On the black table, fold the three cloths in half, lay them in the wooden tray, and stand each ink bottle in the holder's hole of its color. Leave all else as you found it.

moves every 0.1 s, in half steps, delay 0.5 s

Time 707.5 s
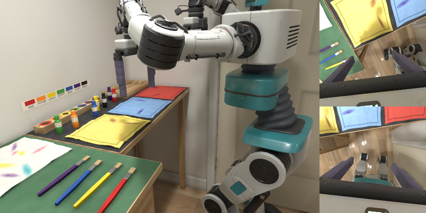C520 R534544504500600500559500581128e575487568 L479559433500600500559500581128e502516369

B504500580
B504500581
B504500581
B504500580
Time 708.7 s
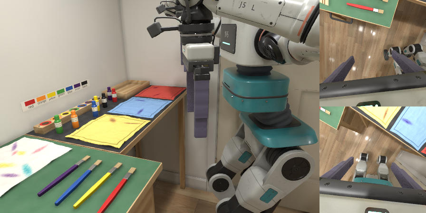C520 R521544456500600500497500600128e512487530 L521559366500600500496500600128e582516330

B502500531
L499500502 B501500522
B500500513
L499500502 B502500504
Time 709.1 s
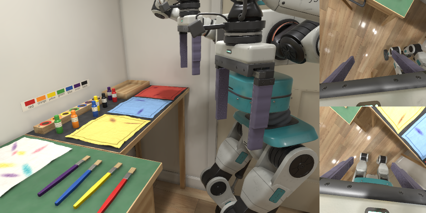C520 R523544443500600500480500598128e501487515 L538559355500600500480500598128e605516329

B511500500
B526500500
R496502499 B541500501
B551500501
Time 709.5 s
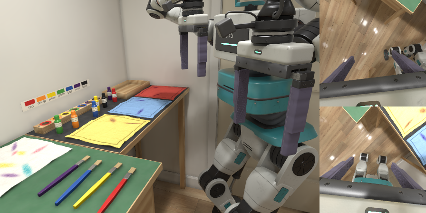C520 R524544438500600500473500596128e498487508 L546559351500600500473500596128e614516330

B555500501
B554500501
B546500500
B534500500
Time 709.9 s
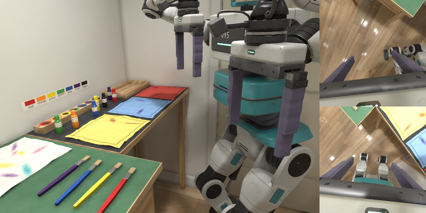C520 R515544436500600500473500596128e488487505 L536559348499600500472500596128e604515327

B518500500
B505500497
B499500488
B501500476
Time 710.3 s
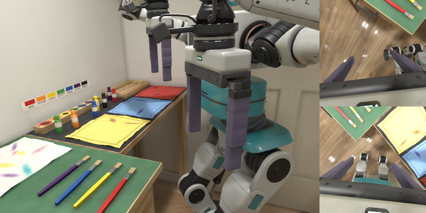C520 R492544429500600500472500596128e466487499 L514559342500600500472500596128e582515321

L497500500 B504500463
R496500502 L494500501 B506500451
B507500441
B508499434
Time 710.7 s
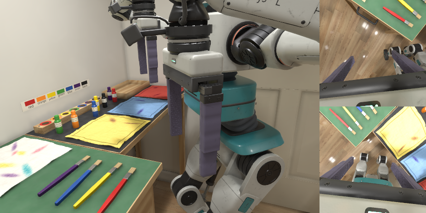C520 R488544429500600500474500597128e462487499 L508559341500600500474500596128e576515319

B508499429
L499500502 B508500425
B508500424
B508499427
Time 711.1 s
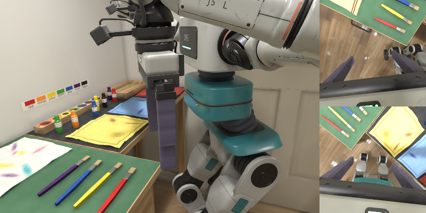C520 R482544439500600500488500599128e466487512 L490559349500600500487500599128e554515318

B508499431
B507500437
B505500446
L501500498 B504500456
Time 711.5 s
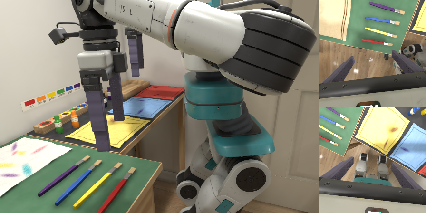C520 R476544458500600500513500599128e477487530 L461559369500600500513500599128e519515322

B504500467
L501500498 B503500480
L500500497
R500500497
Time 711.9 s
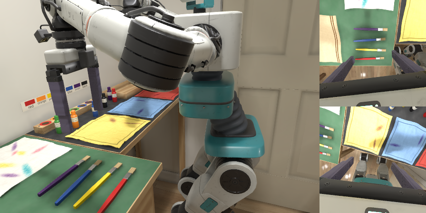C520 R475544471500600500529500596128e490487544 L445559386500600500529500596128e491515332

L501500498
hold
L500500500
hold
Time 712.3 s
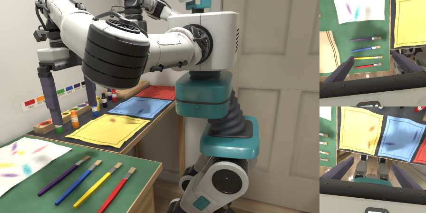C520 R475544477500600500536500593128e495487548 L439559394500600500535500594128e481515336

hold
R497504500500504500493 L500502503500504500493
R496508502502508501486 L499506507502508501486
R493516502502512501500 L496512515502514501500
R490522502504520501479 L495516522504520501485
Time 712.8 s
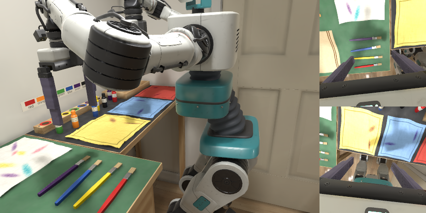C520 R475544476500600500535500593128e495487548 L440559393500600500535500594128e482515336

R483532504504528501500 L494522529506528502500
R481538505506534502493 L493528533507532504493
R481540505506536502500 L492530538507534504500
R481540505505536504493 L492530538507536504493
R482540506505536504500 L494528536507538504500
